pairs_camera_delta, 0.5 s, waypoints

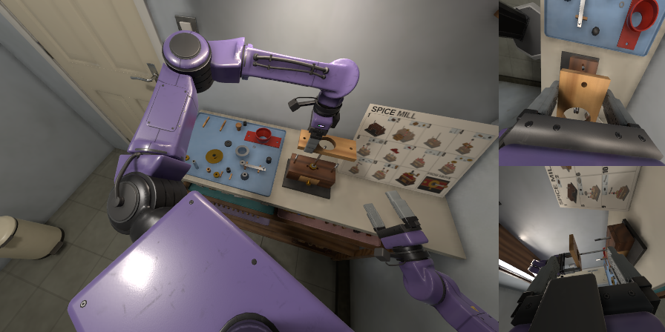R 395 109 502, -14 -84 53, 0 53 85, 94. L 208 -90 565, -1 53 85, 29 -81 51, 79. Base. Head 40 58. Camera 662, 0 -53 -85

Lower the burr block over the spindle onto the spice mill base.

R: position x=+0 y=+0 z=+0 | L: position x=+0 y=+36 z=+58 rotation rx=+0.0 ry=+0.3 rz=-0.1 grip=-10 | base forward=+0 left=+0 turn_left=+0.0
